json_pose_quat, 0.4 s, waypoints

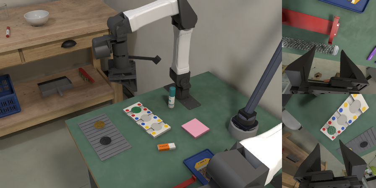R 287 -316 929, -4 3 -100, 46 89 0, 59. L 399 293 926, 1 0 -100, -3 100 0, 75. Camera 705 458 1535, -40 -70 -60, -87 50 0
{"right": {"position": [0.287, -0.316, 0.929], "rotation": [0.024, -0.235, -0.972, -0.007], "gripper": 0.059}, "left": {"position": [0.399, 0.293, 0.926], "rotation": [0.005, -0.014, 1.000, -0.002], "gripper": 0.075}}

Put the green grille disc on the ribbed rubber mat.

{"right": {"position": [0.288, -0.305, 0.881], "rotation": [0.014, -0.441, -0.897, -0.005], "gripper": 0.055}}
